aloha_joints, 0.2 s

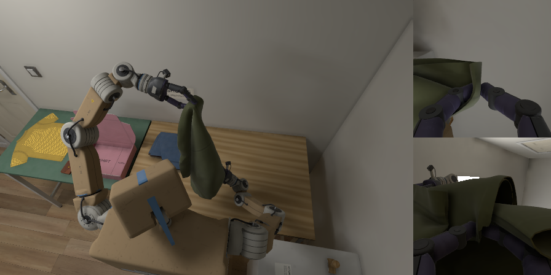R joints 35 26 -80 76 54 65 -94, 367 -63 1182, 3 72 70, 3 70 -72, 2, tips 0 -12 142, 0 6 141. L joints 135 18 -81 61 -31 61 -68, 350 -37 1611, -12 -95 -28, -4 -28 96, 0, tips 0 4 147, 0 -11 147. Torso joints 614. Base. Camera -172 -202 2144, 58 14 -80, 18 -98 -5
[2.353, 0.316, -1.407, 1.059, -0.538, 1.070, -1.186, 0.00, 0.000, 0.004, 0.147, 0.000, -0.011, 0.147, 0.613, 0.458, -1.399, 1.323, 0.944, 1.131, -1.642, 0.01, 0.000, -0.012, 0.142, 0.000, 0.006, 0.141, 0.614, 0.000, 0.000, 0.000]

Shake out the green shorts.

[2.353, 0.316, -1.407, 1.058, -0.537, 1.071, -1.186, 0.00, 0.000, -0.028, 0.124, 0.000, 0.034, 0.114, 0.614, 0.458, -1.399, 1.324, 0.944, 1.130, -1.642, 0.00, 0.000, -0.008, 0.142, 0.000, 0.003, 0.142, 0.614, 0.000, 0.000, 0.000]
